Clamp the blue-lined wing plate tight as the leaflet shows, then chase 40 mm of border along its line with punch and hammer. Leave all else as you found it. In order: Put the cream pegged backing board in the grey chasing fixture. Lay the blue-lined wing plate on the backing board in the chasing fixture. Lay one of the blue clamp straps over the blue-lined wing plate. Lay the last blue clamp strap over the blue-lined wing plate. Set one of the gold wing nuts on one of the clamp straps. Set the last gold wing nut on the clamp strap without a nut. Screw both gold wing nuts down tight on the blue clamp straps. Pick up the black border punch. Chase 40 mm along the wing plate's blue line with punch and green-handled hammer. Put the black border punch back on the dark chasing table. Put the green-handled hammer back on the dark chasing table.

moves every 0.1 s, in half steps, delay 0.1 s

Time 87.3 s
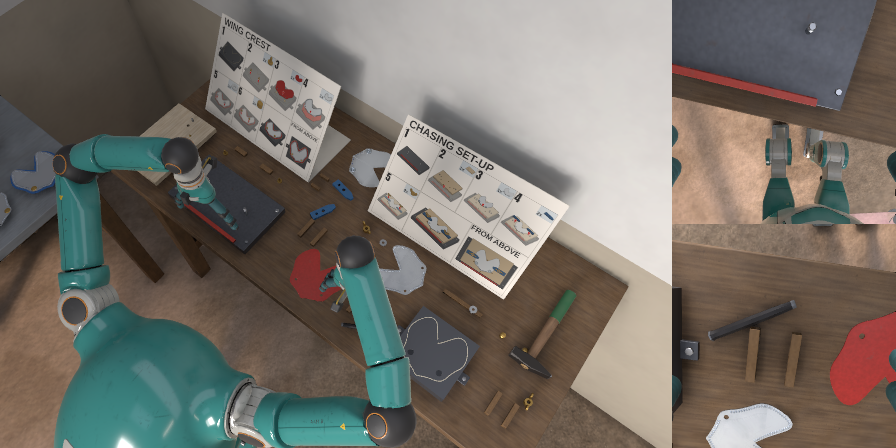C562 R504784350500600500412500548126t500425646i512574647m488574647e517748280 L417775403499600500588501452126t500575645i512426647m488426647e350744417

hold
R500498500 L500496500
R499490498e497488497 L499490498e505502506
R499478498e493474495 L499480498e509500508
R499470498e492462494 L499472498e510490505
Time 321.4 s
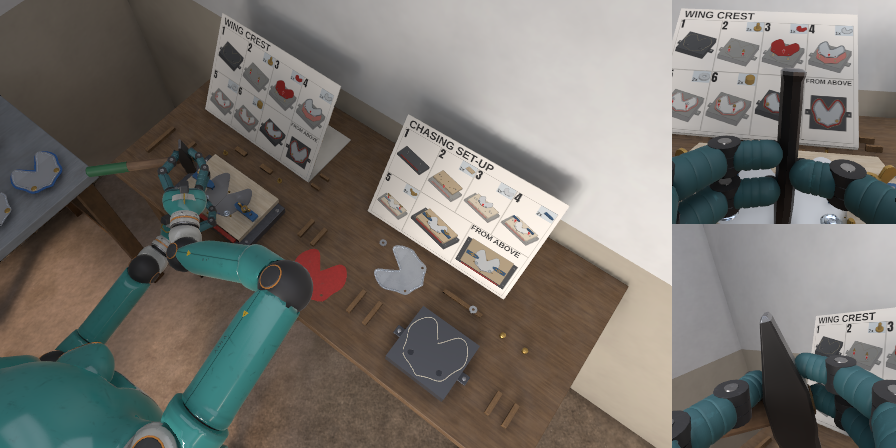C562 R410740419489493599597520512019t500482646i512514646m488521648e474709328 L412792421559498581581500441004t500512629i512491630m488491630e331806317

R501640509486500499500
R499736513475500497500
R499566502492500499500e491532512
R503370488507500503500e520414478
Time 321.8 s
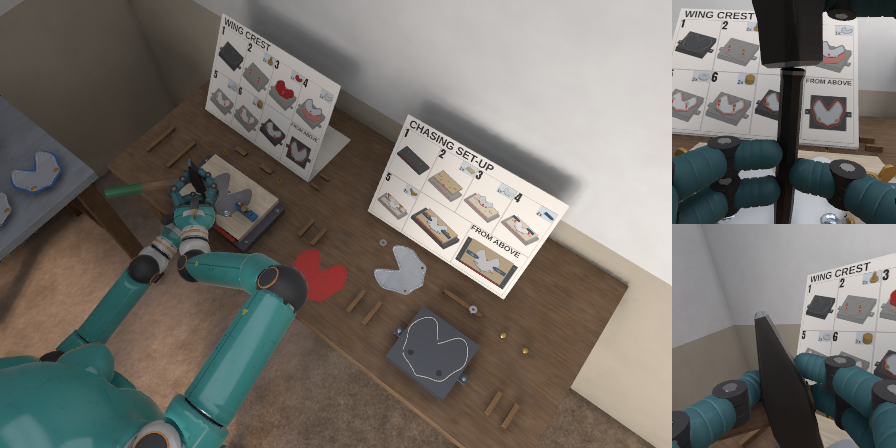C562 R409763422490499599597520510019t500481646i512514646m488521648e471723332 L412792421558498581581500442004t500512629i512491630m488491630e331806317

R500470496504500501500e504482495
R498650506484500498500e477580521
R501550503494500500500e497524507
R506370491510500502500e522422477
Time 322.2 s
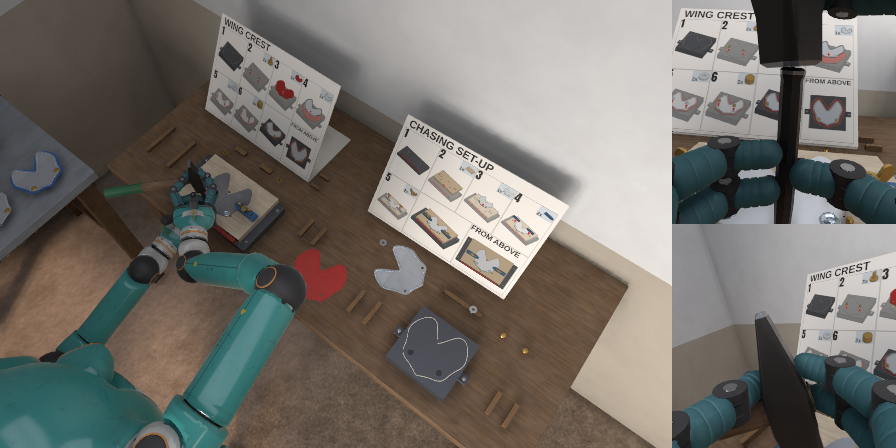C562 R409763421490500599597520510019t500481646i512514646m488521648e470722333 L412792421558498581581500442004t500512630i512491630m488491630e331806317

R501470498504500500500e506484496
R498646506484500498500e477578521
R500552500494500500500e498526506
R504368491509500504500e523420475
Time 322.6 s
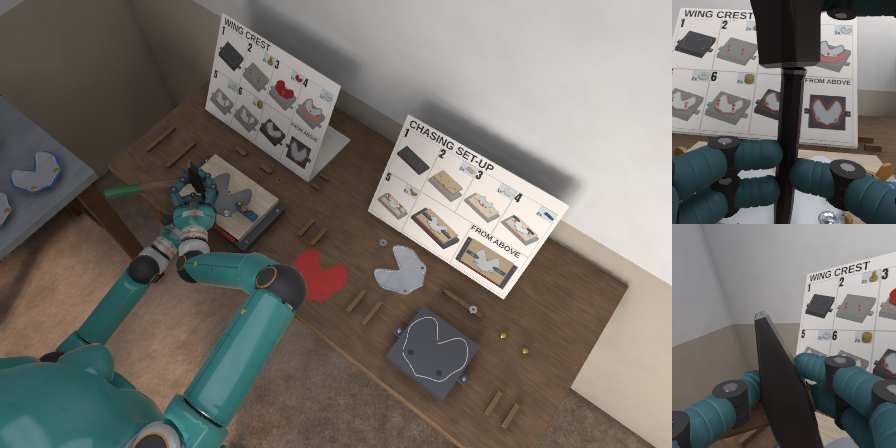C562 R409763421490500600598520510019t500481646i512514646m488521648e470722333 L412792421559498581581500441004t500512629i512491630m488491630e331806317

R503472499504500501500e506484496
R498650506484498498500e479580522
R499550502494498500500e498524506
R504346489512500503500e524408471
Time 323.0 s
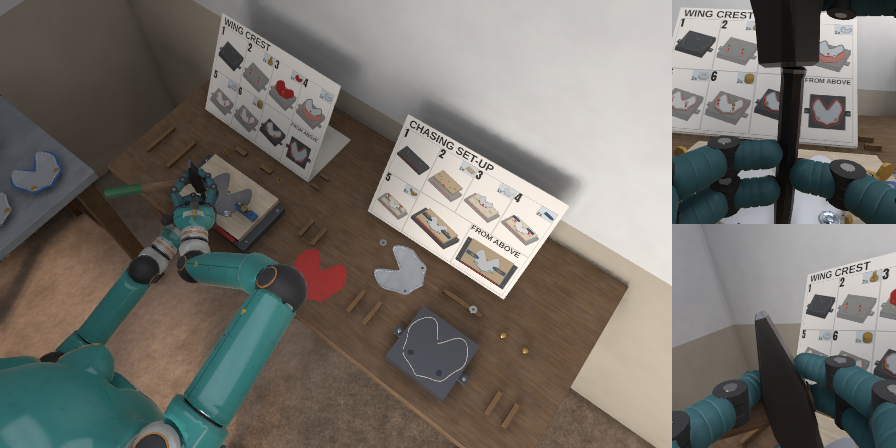C562 R409763421489499599597520510019t500482646i512514646m488521648e470722333 L412792421559498581581500441004t500512629i512491630m488491630e331806317

R504330489518500503500 L499502502
R503424493506500500500 L500494500
R506494500 L506492500
R507496503 L513494499
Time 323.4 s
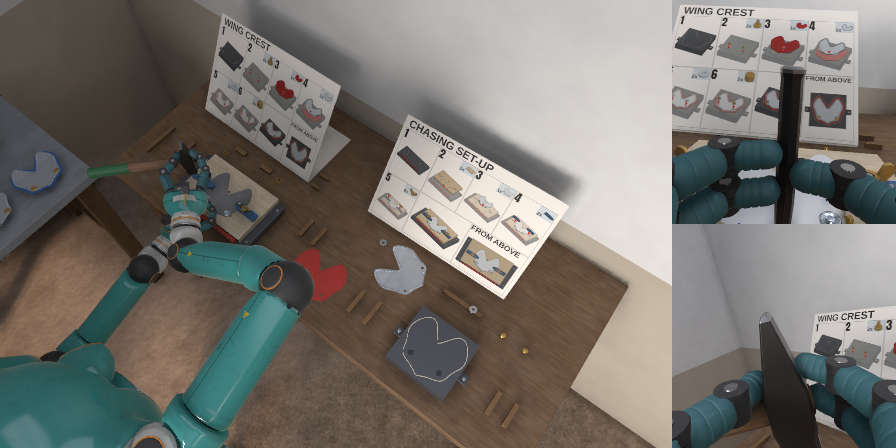C562 R411740419489494599597520512019t500482646i512514646m488521648e474709328 L413792421558499581581500442004t500512629i512491630m488491630e331806317

R507498498 L510506496
R506500496 L504516495
L501514498
R500502500500500500500 L500512500
